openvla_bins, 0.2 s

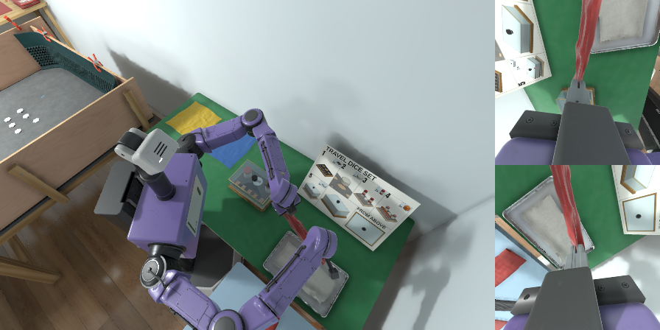R 258 309 895, 22 42 88, 84 -55 5, 2. L 163 178 985, 22 42 88, -84 54 -5, 2. Base. Camera 1146, -4 -54 -84

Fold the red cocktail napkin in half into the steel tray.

149 133 134 130 125 112 0 140 138 131 131 125 112 5 128 128 128
